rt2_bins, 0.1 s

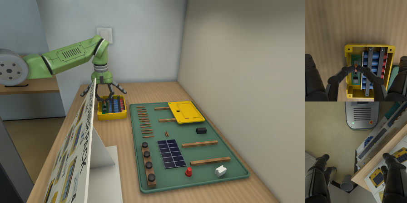R 377 -91 962, 0 0 -100, 0 100 0, 126, tips 18 -74 147, 18 74 147, -18 74 147, -18 -74 147. L 102 507 843, -6 5 -100, 62 78 0, 126, tips 18 103 128, 18 -104 128, -18 -8 145, -18 8 144. Base. Camera 726 86 1237, -53 69 -49, 78 63 5

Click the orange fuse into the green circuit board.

0 128 128 128 128 128 128 0 128 128 128 128 128 128 128 128 128 128 128 128 128 128 127 125 125 128 0 128 128 128 128 128 128 128 128 128 128 128 128 128 128 128
